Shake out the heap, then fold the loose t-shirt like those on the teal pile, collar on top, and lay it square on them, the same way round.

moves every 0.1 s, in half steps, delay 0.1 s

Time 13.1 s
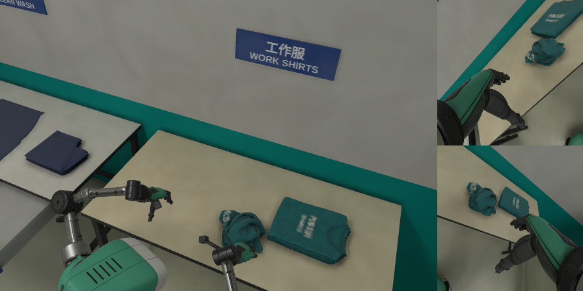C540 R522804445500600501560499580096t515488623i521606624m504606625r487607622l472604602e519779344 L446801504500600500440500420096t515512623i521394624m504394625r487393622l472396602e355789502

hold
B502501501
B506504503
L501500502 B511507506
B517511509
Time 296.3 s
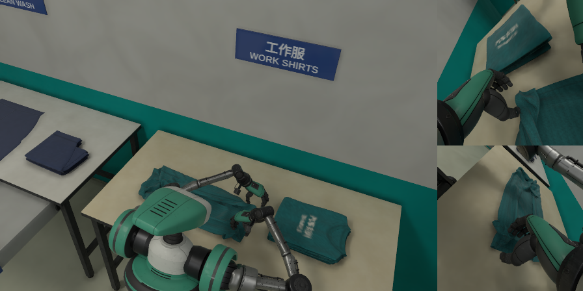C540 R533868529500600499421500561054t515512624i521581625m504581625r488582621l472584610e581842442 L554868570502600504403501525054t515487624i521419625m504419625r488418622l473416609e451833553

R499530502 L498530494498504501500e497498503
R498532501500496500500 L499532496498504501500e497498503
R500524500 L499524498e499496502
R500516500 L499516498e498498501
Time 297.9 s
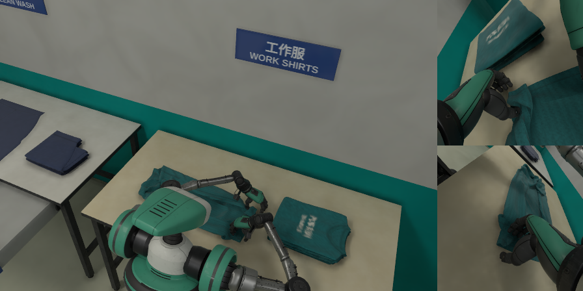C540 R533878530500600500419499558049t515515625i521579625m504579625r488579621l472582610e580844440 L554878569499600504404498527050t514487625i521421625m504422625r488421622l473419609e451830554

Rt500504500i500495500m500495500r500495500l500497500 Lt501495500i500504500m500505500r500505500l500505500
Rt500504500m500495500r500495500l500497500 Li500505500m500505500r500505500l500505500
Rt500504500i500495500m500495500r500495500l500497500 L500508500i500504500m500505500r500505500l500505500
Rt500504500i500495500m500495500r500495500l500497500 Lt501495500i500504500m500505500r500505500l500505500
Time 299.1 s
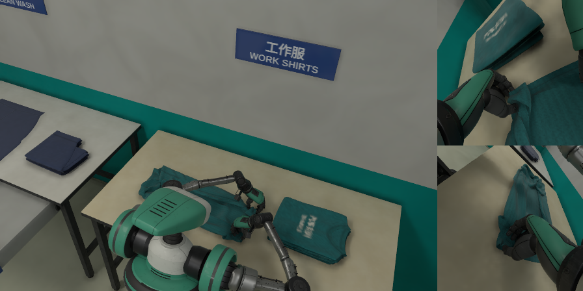C540 R532878530500600501419499558021t516530625i521569626m504564626r488561622l472567610e580844440 L554878569497600506404495527025t513478625i521437625m504440625r488439622l473438609e452829553

Rt499505500i500494500m500494500r500495500l500494500 Lt502496499i500505500m500505500r500505500l500505500
Rt500505500i500493500m500494500r500495500l500494500 Li500505500m500505500r500505500l500505500
Rt500505499i500493499m500493499r500495500l500494500 Li500505500m500505500r500505500l500505500
Rt500506499i500493499m500493499r500495500l500494499 Li500505500m500506500r500505500l500505500
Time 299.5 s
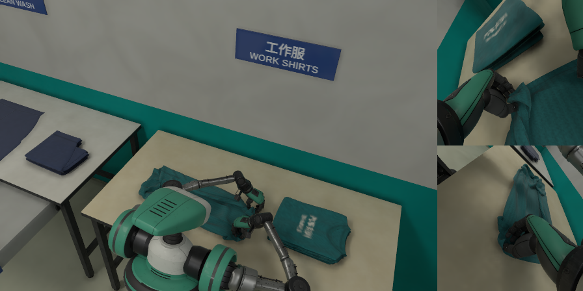C540 R532878530500600500419500558010t515536625i521563626m504559626r488554622l472559610e580844440 L554878569497600506404495527017t514476624i521442625m504446626r488446622l473444609e452829553

Rt500505500i500493500m500494500r500495500l500494499 Li500505500m500506500r500505500l500505500
Rm500494500r500495500l500494500 Li500506500r500505500l500505500
Rt500504500i500493499m501494499l500495500 Li500506499l500503500
Rt500506500i500491499m501493499 Lt501496500
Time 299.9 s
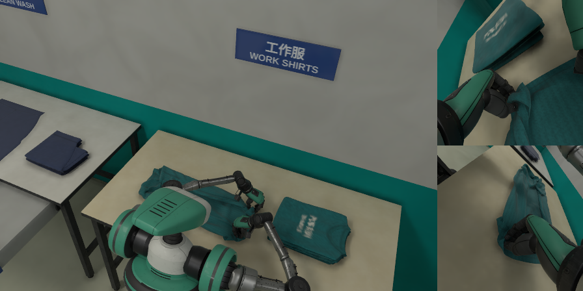C540 R532878530500600500419500558000t515540625i521557626m503553626r488548622l472552609e580844440 L554878569497600506404495527011t514476624i521448626m504453626r488452622l472450609e452829553

Lt503479495i499509496m501505497
Rt500506499i500493498m500499499 Lt505464488i498516493m501509495
Rt501510496i499494498m500496498l500499500 Lt506456479i498520489m501511493
Rt503528488i498485494m501490495 Li498520489
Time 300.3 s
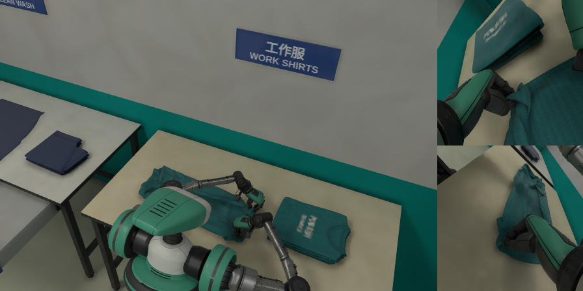C540 R532878530500600500419500558000t515543625i522550626m504551626r488547622l472550609e580845440 L554879569497600506404495527000t515467623i521453625m504456624r488453622l472451609e452829553

Rt506541478i497478489m501485493 L502502499t506462480i497522488
R498496501t508543475i497475487m501486493 L497492503498500499500t506462480
R492484502i497475487 L491480507497500497500
R489474505 L489472507t506462479i497523487
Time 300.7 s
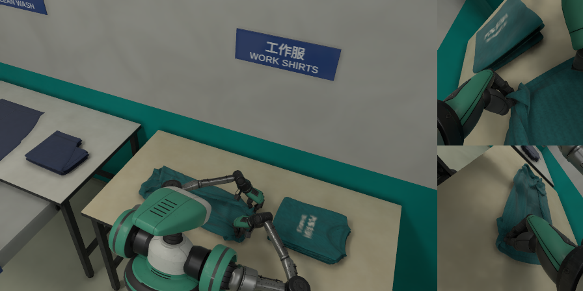C540 R532877530500600500419500558000t513550623i522550626m504549626r488547622l472549609e580845441 L553877570498600505404496527000t515465623i521452625m505456624r488453622l472451609e452829554

R489470505 L487470506499500496500t506462479
R486470504t508538476 L488470508498500494500
R487470506 L488468508496500495500
R480464510 L482464511
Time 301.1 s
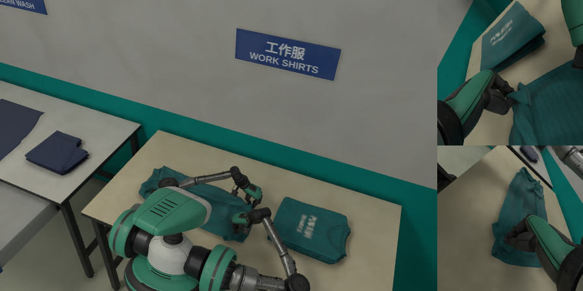C540 R530871531500600500419501558000t513550623i522550626m503549626r488547622l472549609e580845444 L551871571501600504404500527000t515465623i521452625m505456624r488453622l472451609e448828556

R473456514 L473458516
R469452517 L470452519
R471454516t502493501i499500500m501501499r500504500l500504500 L470454519
R480472512t501493501i500501501m500502500 L480470512
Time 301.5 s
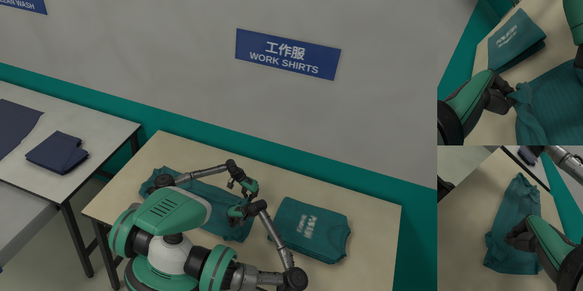C540 R524862534500600500419500558000t513550623i522550626m503549626r488547622l472549609e579846452 L546862575502600503404501527000t515465623i521451625m505456624r488453622l472451609e443825559

R493490504t501494500
Rt500499499
Ri501499500
hold
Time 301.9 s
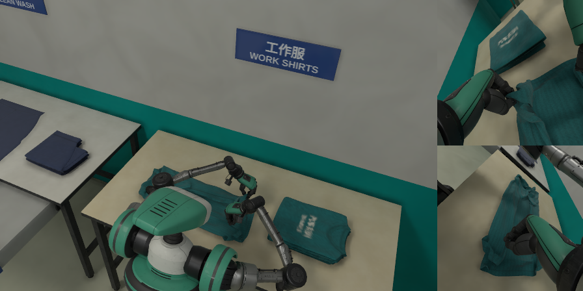C540 R523860535500600499419500558000t513543624i522551626m503551626r488551622l472553609e579846456 L544860576501600503404501527000t515465623i521451625m505456624r488453622l472451609e441823560

Rt501502499i500499500m500499500
hold
R498500501m500499499 L499502498
hold
L498500501
Rt501503499
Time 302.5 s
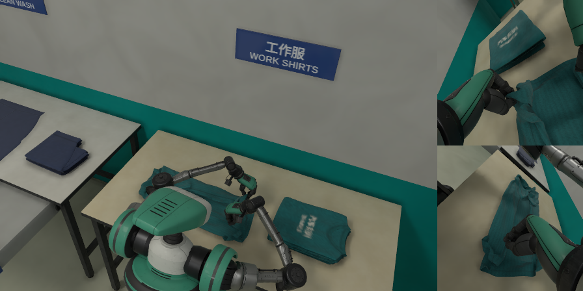C540 R522860535500600500419500558000t513543623i522550626m503550626r488551622l472553609e579846457 L544860576501600503404501527000t515465623i521451625m505456624r488453622l472451609e441824560

hold
hold
Rm500499500
hold
hold
Rt501502499m501499499
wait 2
Rt500503499
R501502498t500502499i500501500r500501500l500501500
R509504493501498502500t500491501i502512503m500509501r499510501l498510502
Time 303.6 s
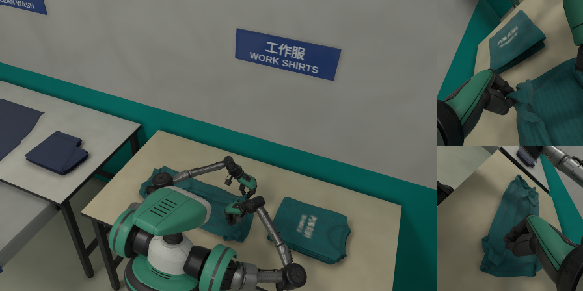C540 R522860535500600500419500558000t513543623i522550626m504550625r488551622l472553609e579846457 L544860576501600503404501527000t515465623i521451625m505456624r488453622l472451609e441824560

R516506489503496503500t500476502i501525503m499523503r499523501l499523502
R520508488503496503500t500469501i502532502m499524501r500527500l500526500
R520508488501494504500t501477500i500521499m500521499r501517499
R520508490501494504500i499511497r501510499l502510498
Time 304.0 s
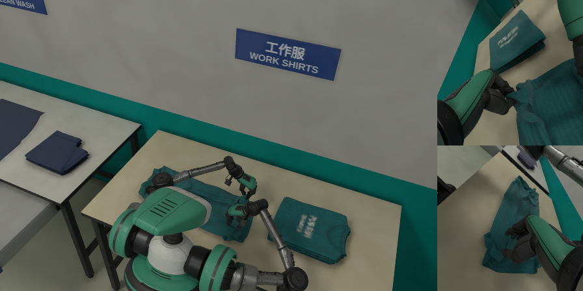C540 R526861533498600501417498556040t513518625i523574630m503573627r487576622l471577611e579846452 L544860576501600503404501527000t515465623i521451625m505456624r488453622l472451609e441824560

R520508490501496502500i498505497l501505499
R520510488501496502500i499503498
R518510489501496504500t501500500
R512512492501496504500i499500499
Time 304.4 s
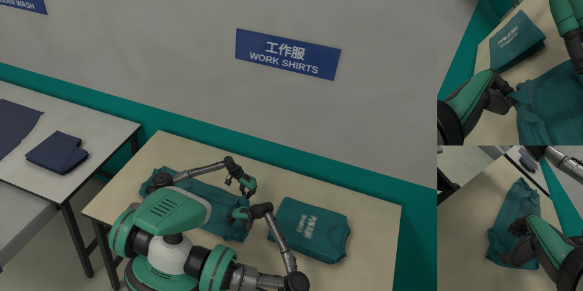C540 R530863531496600502415496553055t514511624i522582626m504581626r488581622l472584609e580845447 L544860576501600503404501527000t515465623i521451625m505456624r488453622l472451609e441824560

R511516495t501501500
R507518496501498502500
R507518496502498501500
R509516495502498501500
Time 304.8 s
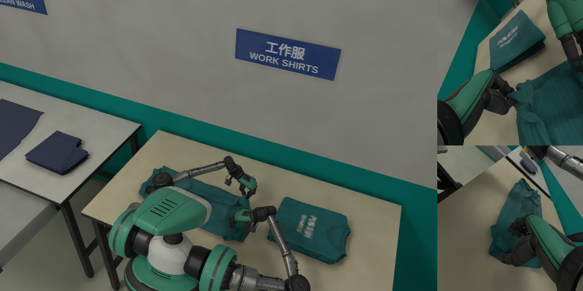C540 R532867530494600503415493551055t515512624i521582625m504581626r488582622l472584609e580845443 L544860576501600503404501527000t515465623i521451625m505456624r488453622l472451609e441824560

R509516495501498502500e500492485
R507516496501498502500
R505518496501498502500
R503522497
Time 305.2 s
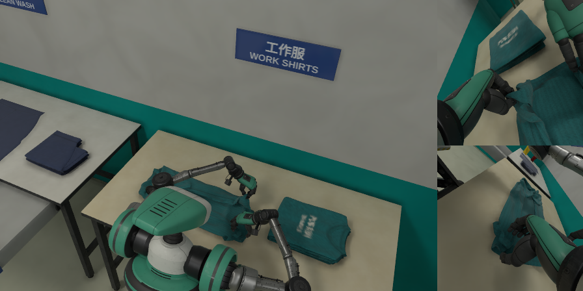C540 R534870529493600504414492550055t515512624i521582625m504581626r488582622l472584609e580844440 L544860576501600503404501527000t515464623i521451625m505456624r488453622l472451609e441823560

R502524499
R500524500
R498522499
R499518498
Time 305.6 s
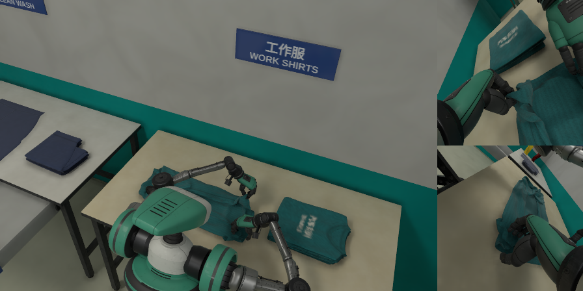C540 R534875529492600503414492550055t515512624i521582625m504581626r488582622l472584609e579844439 L544860576501600503404501527000t515464623i521451625m505456624r488453622l472451609e441823560

R500514500
R500512500
R500510500
hold
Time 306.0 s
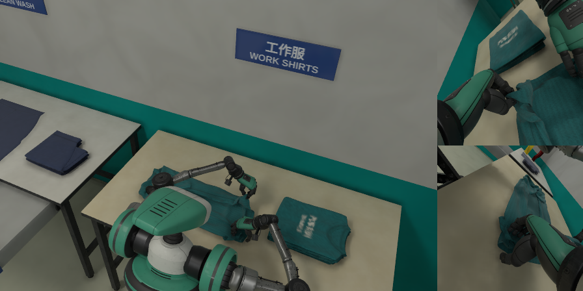C540 R534878529492600504414491550055t515512624i521582625m504581626r488581622l472584609e579845438 L544860576501600503404501527000t515464623i521451625m505456624r488453622l472451609e441823560

hold
Rt500500501i500499500
Rr500501500
Rt500501501m500498500r500499500l500499500
R498506501501498502500t500505500i500495500m500494500r500495500l500495500
R500508500501498504500
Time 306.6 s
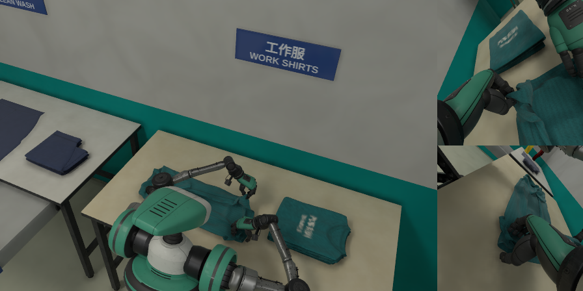C540 R534878529493600503414492550053t515513625i521581625m504581626r488582622l472584609e579845438 L544860576501600503404501527000t515464623i521451625m505456624r488453622l472451609e441823560

R500508500502500506500i500495500m500494500r500495500l500495500
R500510500504500505500i500495500m500494500r500495500l500495500
R498510501504500505500t500505500i500495500m500494500r500495500l500495500
R498510501502500506500i500495500m500494500r500495500l500495500
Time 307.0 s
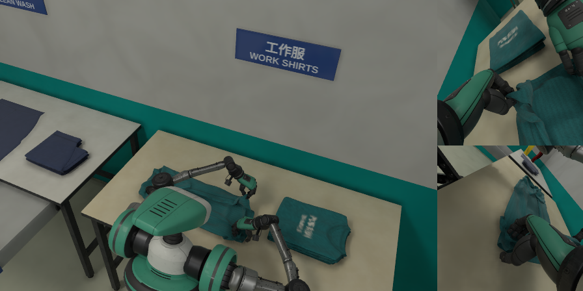C540 R534878529491600504414490549046t515513624i521575626m504573626r488575622l472577609e579845437 L544860576501600503404501527000t515464623i521451625m505456624r488453622l472451609e441823560

R498510501502500508500t500506500i500495500m500494500r500495500l500495500
R498512501502500508500t500506500i500494500m500494500r500495500l500495500
R498512501i500494500m500494500r500495500l500495500
R498512501502500506500t500507500i500494500m500494500r500495500l500495500
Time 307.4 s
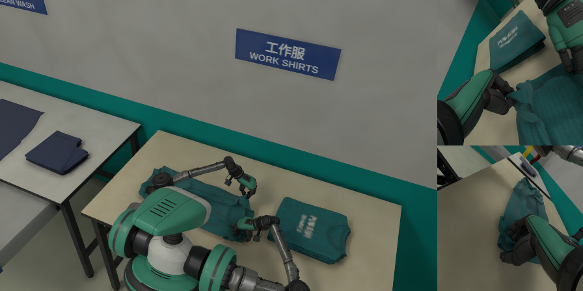C540 R534878529489599506414488549039t515513625i521569626m504565626r488569622l472571609e579845436 L544860576501600503404501527000t515464623i521451625m505456624r488453622l472451609e441823560

R498512501502500508500t500508500i500494500m500494500r500495500l500495500
R498514501502500508500i500494500m500494500r500495500l500495500
R498514501504500507500t500509500i500494500m500494500r500495500l500495500
R496514501504500507500t500509500i500494500m500493500r500495500l500495500
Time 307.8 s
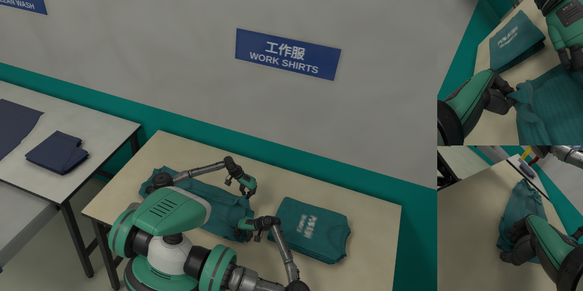C540 R535878529487599506414486549031t515514625i521561626m504558626r488562622l472564609e579844436 L544860576501600503404501527000t515464623i521451625m505456624r488453622l472451609e441823560

R496514501502500508500t500510499i500494499m500493499r500494500l500495500
R497516503502498508500t500511499i500493499m500493499r500494500l500495500
R497516503503498510500t500512499m500495499r500494500l500494500
Rt500511500i500496500r500494500l501494500
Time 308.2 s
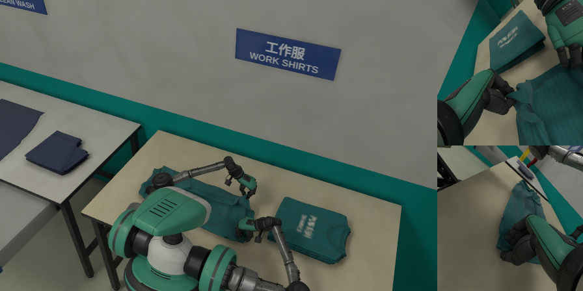C540 R535878528485599507414484549021t515516625i521554625m503550626r488555622l472558609e579844435 L544860576501600503404501527000t515464623i521451625m505456624r488453622l472451609e441823560

R494516502502500508500t500511500i500496500r500494499l501494500
Rt500510500i500496499r500495499l500495500
Rt500512499i500496499
Rt500514499
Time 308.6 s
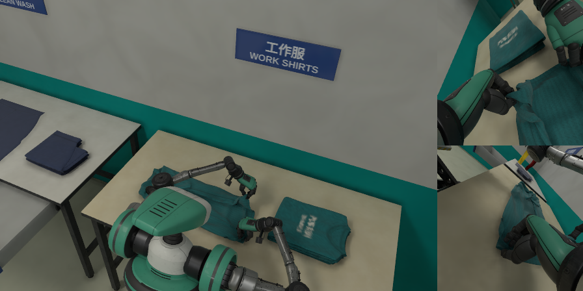C540 R535878529483598508415481549013t515520625i521549625m503547625r488549622l472551609e579844434 L544860576501600503404501527000t515464623i521451625m505456624r488453622l472451609e441823560

hold
Rt500509500
Rt500508500
R496512501501500502500t500509500
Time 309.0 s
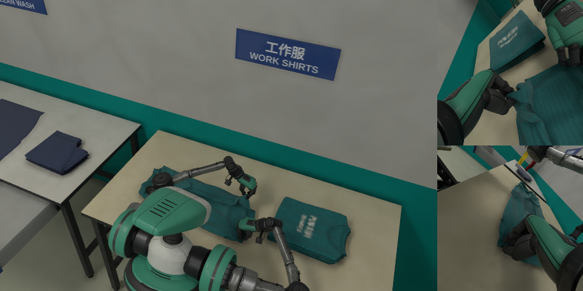C540 R534878529482598508415480549002t515530625i521548625m503547625r488547621l472549609e579844434 L544860576501600503404501527000t515464623i521451625m505456624r488453622l472451609e441823560

Rt500510499
Rt500511499
Rt501516495i499494497m501496498
Rt503532487i498485493m502491496
